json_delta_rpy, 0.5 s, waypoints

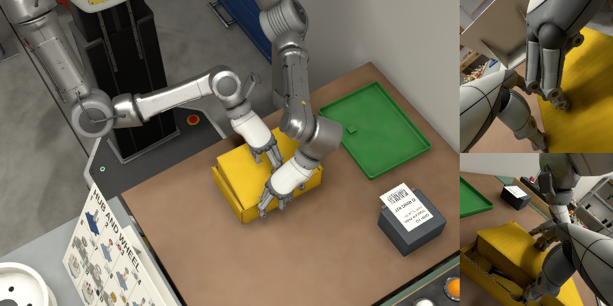R 557 105 102, 10 1 -100, 99 8 10, 82, tips 10 1 133, 25 97 135, 7 99 135, -11 46 62. L 661 86 63, 0 0 -100, -8 100 0, 103, tips 9 10 133, 25 -105 136, 7 -113 135, -11 -44 71. Base. Camera 1364 -413 1646, -47 25 -85, 53 84 -5

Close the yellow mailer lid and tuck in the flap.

{"right": {"position": {"x": -5.4, "y": 0.7, "z": -7.1}, "rotation": {"roll": -0.4, "pitch": 2.9, "yaw": -0.5}, "grip": 0.87, "thumb": {"thumb_x": -0.2, "thumb_y": -3.4, "thumb_z": 0.2}, "index": {"index_x": 0.0, "index_y": 7.5, "index_z": -0.1}, "middle": {"middle_x": -0.1, "middle_y": 6.0, "middle_z": 0.5}, "ring": {"ring_x": 0.0, "ring_y": -1.3, "ring_z": 7.1}}, "left": {"position": {"x": 0.3, "y": 0.3, "z": -0.4}, "grip": 1.00, "thumb": {"thumb_x": -0.1, "thumb_y": 0.2, "thumb_z": 0.1}, "index": {"index_x": 0.9, "index_y": -1.3, "index_z": -0.4}, "middle": {"middle_x": -0.1, "middle_y": -0.4, "middle_z": 0.0}, "ring": {"ring_x": 0.0, "ring_y": 0.2, "ring_z": -0.7}}, "base": {"forward": 0.0, "left": -0.1, "turn_left": 0.0}}
